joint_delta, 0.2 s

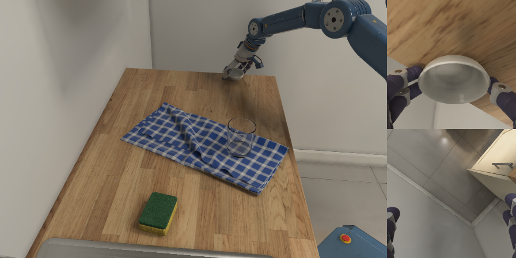R joints 111 4 3 3 -109 -91, 690 -255 226, -4 7 -100, 5 100 7, 126, tips 0 -75 146, 12 74 147, -12 74 147. L joints 115 -10 52 -1 -37 -80, 789 133 28, 43 0 -90, 0 100 0, 75, tips 0 50 146, 12 -43 147, -12 -42 147. Torso joints 705. Camera -14 1048 646, 60 -53 -60, -65 -76 2

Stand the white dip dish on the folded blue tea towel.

R500500498500499500500t500500500i500500500m500500500 L541505508509470490485t500485499i500514499m500513499
